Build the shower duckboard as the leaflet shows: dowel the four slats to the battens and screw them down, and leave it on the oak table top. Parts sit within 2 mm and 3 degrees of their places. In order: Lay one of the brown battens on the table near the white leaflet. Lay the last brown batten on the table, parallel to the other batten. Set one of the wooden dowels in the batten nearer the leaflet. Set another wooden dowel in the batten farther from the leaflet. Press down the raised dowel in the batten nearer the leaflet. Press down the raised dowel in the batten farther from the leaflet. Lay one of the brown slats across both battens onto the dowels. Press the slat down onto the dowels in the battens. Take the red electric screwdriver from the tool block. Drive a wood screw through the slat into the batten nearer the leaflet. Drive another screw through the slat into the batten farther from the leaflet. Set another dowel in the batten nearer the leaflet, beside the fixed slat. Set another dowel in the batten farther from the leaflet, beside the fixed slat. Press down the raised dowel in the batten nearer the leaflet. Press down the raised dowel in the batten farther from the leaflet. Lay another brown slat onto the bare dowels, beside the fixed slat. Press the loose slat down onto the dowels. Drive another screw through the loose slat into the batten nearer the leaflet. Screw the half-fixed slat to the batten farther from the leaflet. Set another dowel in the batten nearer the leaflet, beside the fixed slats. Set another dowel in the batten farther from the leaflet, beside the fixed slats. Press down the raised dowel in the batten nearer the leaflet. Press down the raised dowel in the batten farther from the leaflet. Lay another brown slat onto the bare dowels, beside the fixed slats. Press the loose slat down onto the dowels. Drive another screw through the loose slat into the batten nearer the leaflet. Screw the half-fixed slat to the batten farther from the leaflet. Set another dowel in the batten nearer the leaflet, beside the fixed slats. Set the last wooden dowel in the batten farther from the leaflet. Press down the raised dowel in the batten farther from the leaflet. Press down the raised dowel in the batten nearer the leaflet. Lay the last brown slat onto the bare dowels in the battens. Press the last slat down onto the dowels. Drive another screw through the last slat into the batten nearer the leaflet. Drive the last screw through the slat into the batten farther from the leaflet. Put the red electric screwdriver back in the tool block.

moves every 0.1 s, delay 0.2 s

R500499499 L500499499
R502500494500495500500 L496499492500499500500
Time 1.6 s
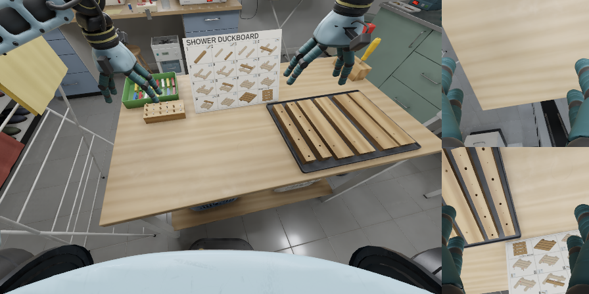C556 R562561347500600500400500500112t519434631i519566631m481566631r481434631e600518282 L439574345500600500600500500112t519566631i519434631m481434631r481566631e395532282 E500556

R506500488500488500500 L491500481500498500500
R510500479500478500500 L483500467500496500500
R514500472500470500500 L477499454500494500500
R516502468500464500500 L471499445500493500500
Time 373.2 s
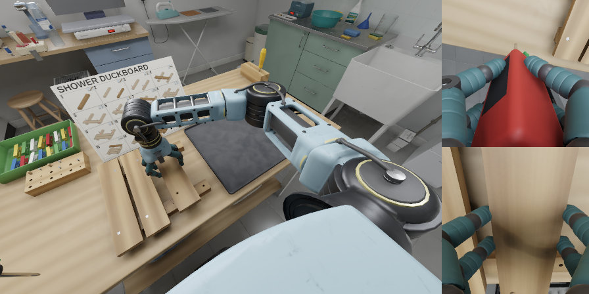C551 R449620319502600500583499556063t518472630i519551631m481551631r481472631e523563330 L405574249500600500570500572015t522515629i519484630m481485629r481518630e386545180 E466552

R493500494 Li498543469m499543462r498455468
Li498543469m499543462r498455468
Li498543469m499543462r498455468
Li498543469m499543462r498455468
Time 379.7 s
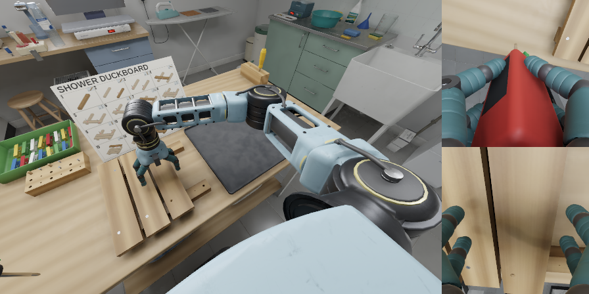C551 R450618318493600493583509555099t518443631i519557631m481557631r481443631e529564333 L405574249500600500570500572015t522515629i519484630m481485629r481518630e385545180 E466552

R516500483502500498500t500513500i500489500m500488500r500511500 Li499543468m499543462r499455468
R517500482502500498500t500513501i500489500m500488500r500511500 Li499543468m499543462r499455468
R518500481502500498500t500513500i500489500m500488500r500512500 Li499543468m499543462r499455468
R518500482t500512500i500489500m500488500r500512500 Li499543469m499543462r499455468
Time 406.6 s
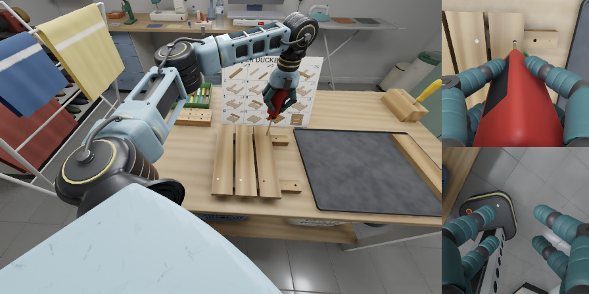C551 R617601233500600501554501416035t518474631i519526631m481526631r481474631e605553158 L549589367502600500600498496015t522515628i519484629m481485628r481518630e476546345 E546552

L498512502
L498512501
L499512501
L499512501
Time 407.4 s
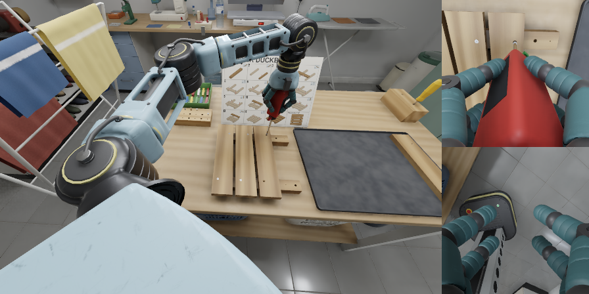C551 R617601233500600501554501416035t518474631i519526631m481526631r481474631e605553158 L549589367502600500600498496015t522515628i519484629m481485628r481518630e476546345 E546552

hold
L499513502
hold
hold
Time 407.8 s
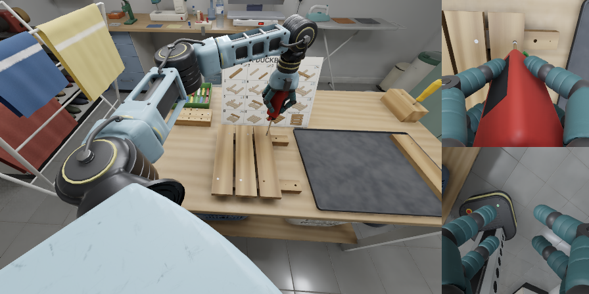C551 R617601233500600501554501416035t518474631i519526631m481526631r481474631e605553158 L549590367502600500600498497015t522515628i519484629m481485628r481518630e476546345 E546552

L498513501
hold
hold
hold
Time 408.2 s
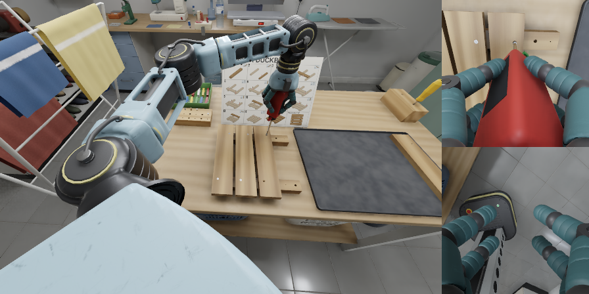C551 R617601233500600501554501416035t518474631i519526631m481526631r481474631e605553158 L549590367502600500600498497015t522515628i519484629m481485628r481518630e476546345 E546552

L499512502
hold
hold
hold
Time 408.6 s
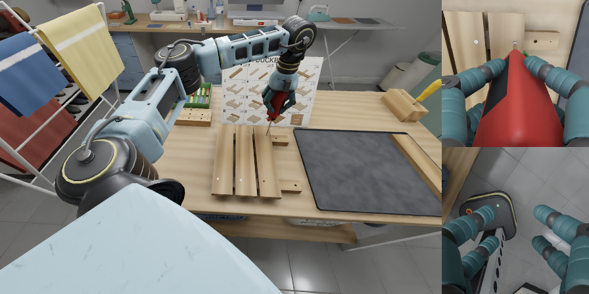C551 R617601233500600501554501416035t518474631i519526631m481526631r481474631e605553158 L549590367502600500600498497015t522515628i519484629m481485628r481518630e476547345 E546552

hold
hold
hold
hold
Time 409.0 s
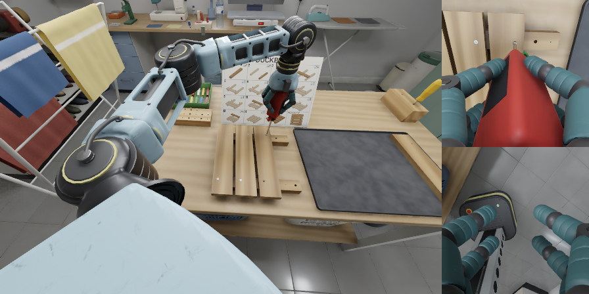C551 R617601233500600501554501416035t518474631i519526631m481526631r481474631e605553158 L549590368502600500600498497015t522515628i519484629m481485628r481518630e476547345 E546552

L499511501
hold
L498511501
L498512501
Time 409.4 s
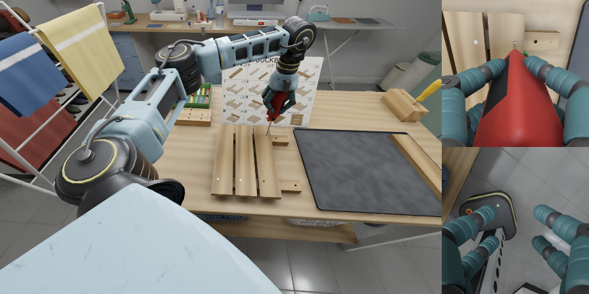C551 R617601233500600501554501416035t518474631i519526631m481526631r481474631e605553158 L549591367502600500600498497015t522515628i519484629m481485628r481518630e476547345 E546552

hold
L499512501
hold
L499513501
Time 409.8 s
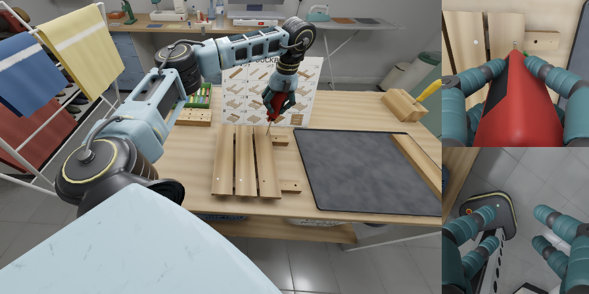C551 R617601233500600501554501416035t518474631i519526631m481526631r481474631e605553158 L549591368502600500600498497015t522515628i519484629m481485628r481518630e476547345 E546552

hold
hold
hold
L499513502
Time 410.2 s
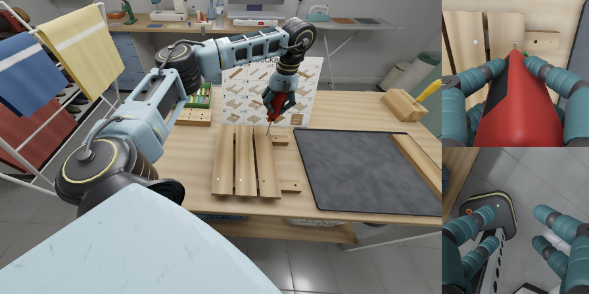C551 R617601233500600501554501416035t518474631i519526631m481526631r481474631e605553158 L549591367502600500600498497015t522515628i519484629m481485628r481518630e476547345 E546552

L499514502
hold
L498514501
hold
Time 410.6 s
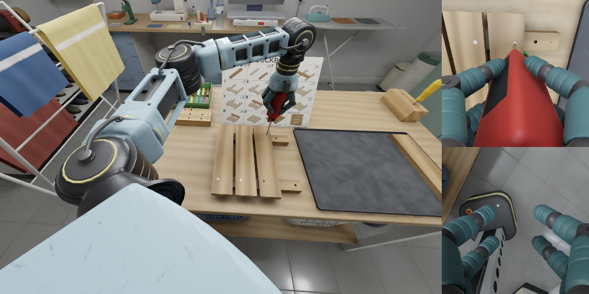C551 R617601233500600501554501416035t518474631i519526631m481526631r481474631e605553158 L549591368502600500600498497015t522515628i519484629m481485628r481518630e476547345 E546552

L499514502
L499515502
hold
hold
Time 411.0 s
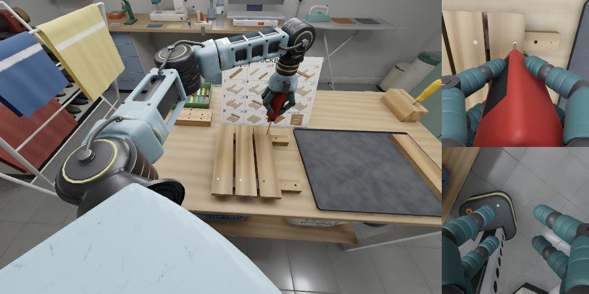C551 R617601233500600501554501416035t518474631i519526631m481526631r481474631e605553158 L549591368502600500600498497015t522515628i519484629m481485628r481518630e476547345 E546552

L499515502
L499515502
hold
L499515501
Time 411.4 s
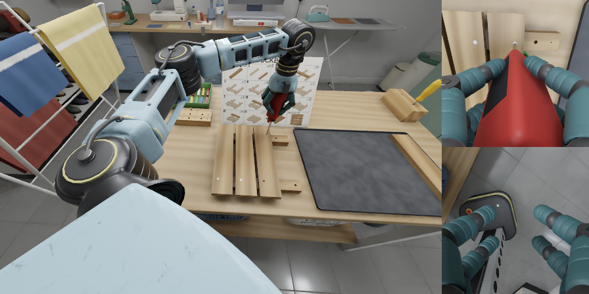C551 R617601233500600501554501416035t518474631i519526631m481526631r481474631e605553158 L549592368502600500600498497015t522515628i519484629m481486628r481519630e476547345 E546552

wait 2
L499515502
hold
L499514502
L499507502
L498498502
L495487503
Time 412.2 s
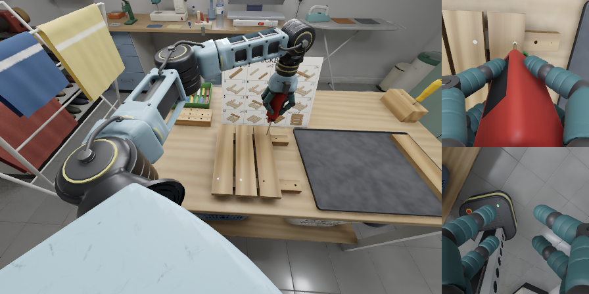C551 R617601233500600501554501416035t518474631i519526631m481526631r481474631e605553158 L549592368502600500600498498015t522515628i519484630m481486628r481519630e476547345 E546552

L489479504
L473478510e480490502
L456485517e467493503
L444493526
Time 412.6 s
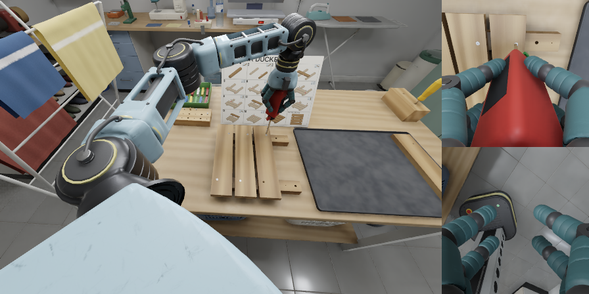C551 R617601232500600501554500416035t518474631i519526631m481526631r481474631e604552156 L546587367502600499600498496015t522515629i519484630m481485629r481518630e472545343 E546552

L438498532
L437500534
L437500534
L437499533500500500500
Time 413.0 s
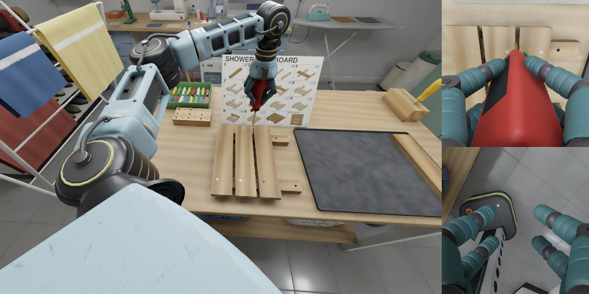C551 R617601232500600501554501416035t518474631i519526631m481526631r481474631e604553156 L531585376502600499600498495015t522515629i519484630m481485629r481518630e461545345 E546552

L436499532
L437499531
L440499531500500500500
L447499527
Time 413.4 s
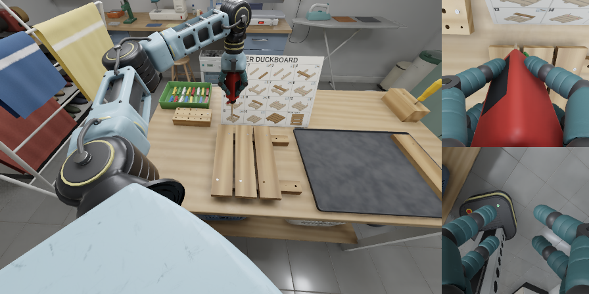C551 R617601232500600501554501416035t518474631i519526631m481526631r481474631e604552156 L509585388502600499600497495015t522515629i519484630m481485629r481518630e447546343 E546552

L456500523
L468501515
L479502509
L489501504
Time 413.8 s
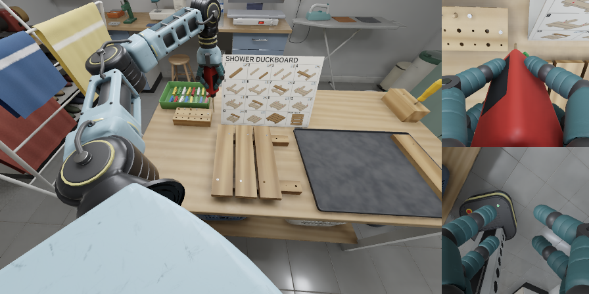C551 R617601232500600501554500416035t518474631i519526631m481526631r481474631e605553156 L488586399503600498600497495015t522515629i519484630m481485629r481518630e440547340 E546552

hold
hold
hold
hold
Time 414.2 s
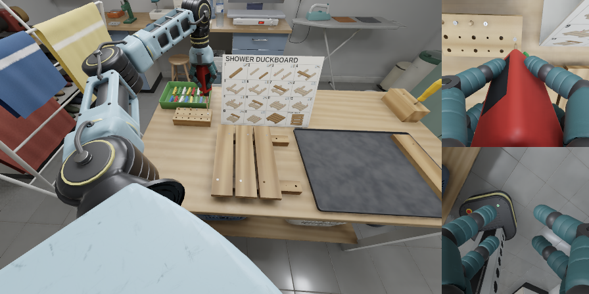C551 R617601232500600501554500416035t518474631i519526631m481526631r481474631e605553156 L484587401503600499600497495015t522515629i519484630m481485629r481518630e439547340 E546552

hold
L501498498
hold
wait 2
L500498498
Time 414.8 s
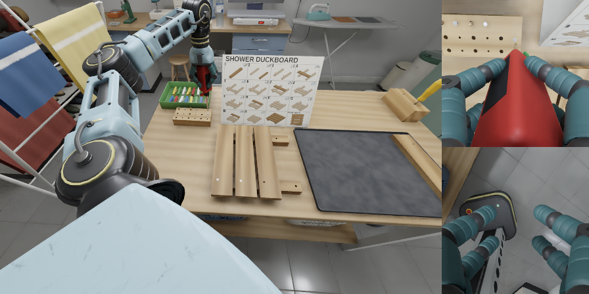C551 R617601232500600501554500416035t518474631i519526631m481526631r481474631e605553156 L484587401502600499600498495015t522515629i519484630m481485629r481518630e439547340 E546552

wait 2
L500503499
L501508501500500501500
L500510501
L500508500501500501500
L500507498
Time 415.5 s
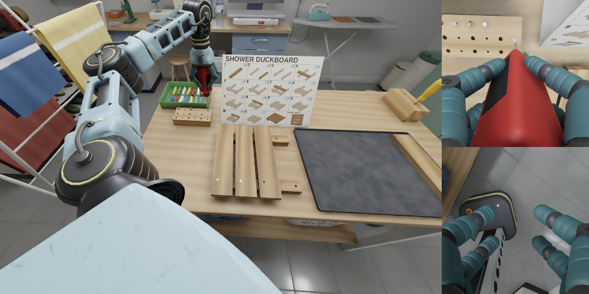C551 R617601232500600501554500416035t518474631i519526631m481526631r481474631e605553156 L484589401502600499600498495015t522515629i519484630m481485629r481518630e440548341 E546552

L500506498
L499505498
hold
Lm500543466r500454465
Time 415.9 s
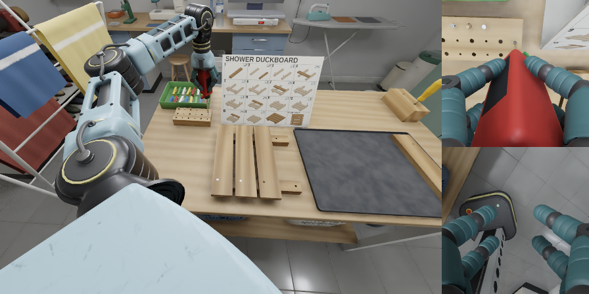C551 R617601232500600501554501416035t518474631i519526631m481526631r481474631e605553156 L484591401501600499600499495015t522515629i519484630m481485629r481518630e439549341 E546552

hold
hold
L499501500
L499495500
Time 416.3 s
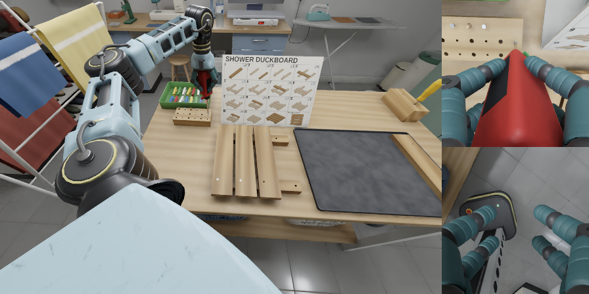C551 R617601233500600501554501416035t518474631i519526631m481526631r481474631e605553157 L484591402501600500600499495015t522515629i519484630m481485629r481518630e439549341 E546552

L500489500
L500482499
L500478497
L499476497
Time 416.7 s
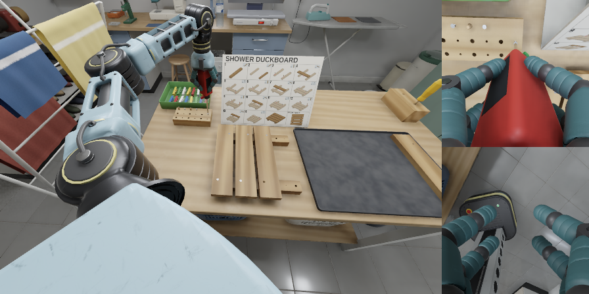C551 R617601232500600501554500416035t518474631i519526631m481526631r481474631e605553156 L484590402501600499600499495015t522515629i519484630m481485629r481518630e440548340 E546552

L499476498
L500479499
L500482499
L500488498
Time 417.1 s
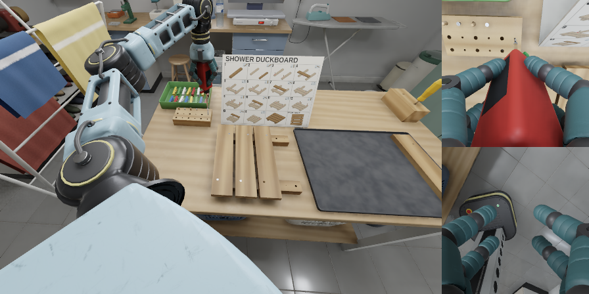C551 R617601232500600501554500416035t518474631i519526631m481526631r481474631e605553156 L484583401501600499600499495015t522515629i519484630m481485629r481518630e441546341 E546552

hold
hold
hold
hold
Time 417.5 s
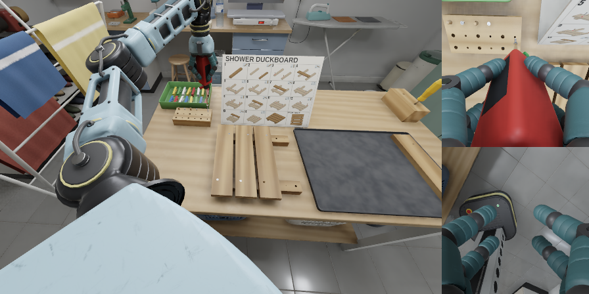C551 R617601232500600501554500416035t518474631i519526631m481526631r481474631e604553156 L484579401501600499600499495015t522515629i519484630m481485629r481518630e442545341 E546552

L507495487
L514492474e493497498
L523487458
L529485448
L533484441
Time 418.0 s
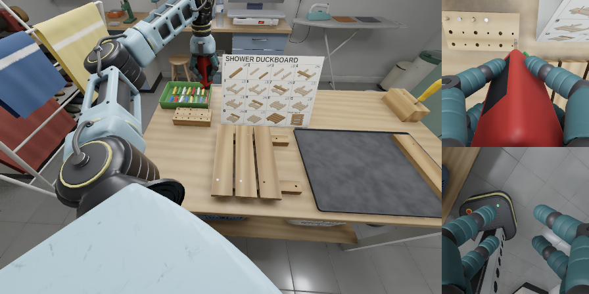C551 R617601232500600501554500416035t518474631i519526631m481526631r481474631e605552156 L487577396501600500600499495015t522515629i519484630m481485629r481518630e439545340 E546552

L535485438
L535488437
L535492437
L535495436
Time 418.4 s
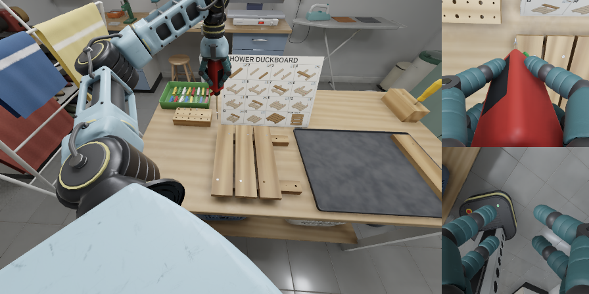C551 R617601232500600501554500416035t518474631i519526631m481526631r481474631e605553156 L499572377501600501600499495015t522515629i519484630m481485629r481518630e437545339 E546552

L535497436498500500500e517493505
L536498436e522491506
L536500436e527489506
L536502436
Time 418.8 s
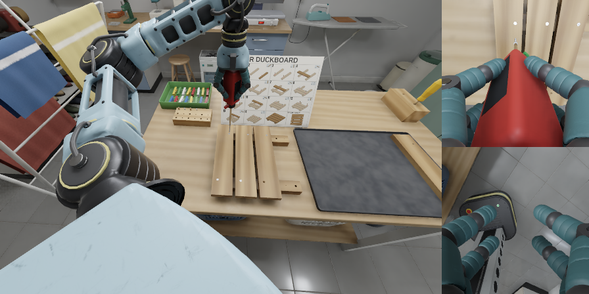C551 R617601232500600501554500416035t518474631i519526631m481526631r481474631e605553156 L512571355501600500600499495015t522515629i519484630m481485629r481518630e442543341 E546552

L535504436499500500500
L534506438
L532508440
L529508447
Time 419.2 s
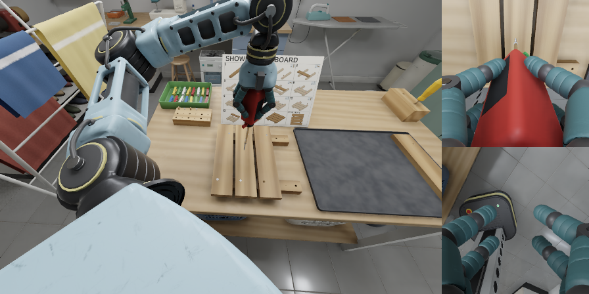C551 R617601232500600501554500416035t518474631i519526631m481526631r481474631e604553156 L525572333500600500600500495015t522515629i519484630m481485629r481518630e454539343 E546552

L524506455
L518504466
L512503476
L506501486
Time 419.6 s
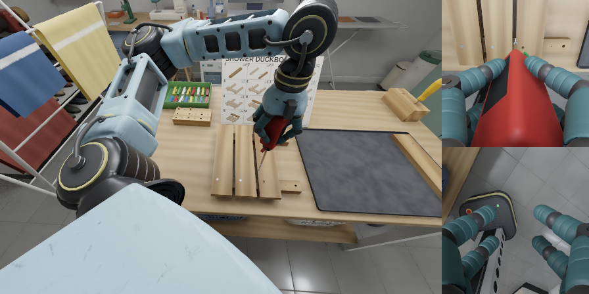C551 R617601232500600501554500416035t518474631i519526631m481526631r481474631e604553157 L535575316500600500600500495015t522515629i519484630m481485629r481518630e466538344 E546552

hold
L499499498
hold
hold
